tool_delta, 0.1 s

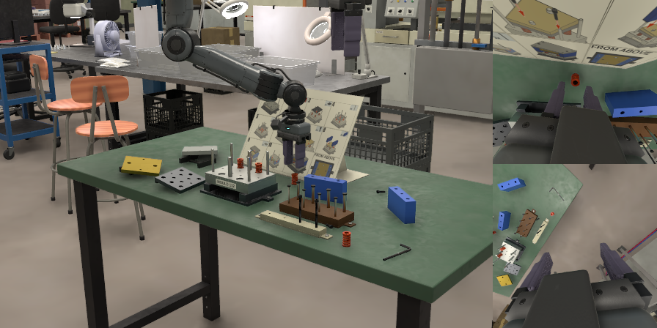R 186 144 1249, 0 100 0, 9 0 -100, 94. L 132 551 1852, 0 100 0, 64 0 -77, 38. Base. Camera 622, -1 29 96, 100 2 0

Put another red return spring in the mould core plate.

R500500500 L501501509500500500492 B500500500
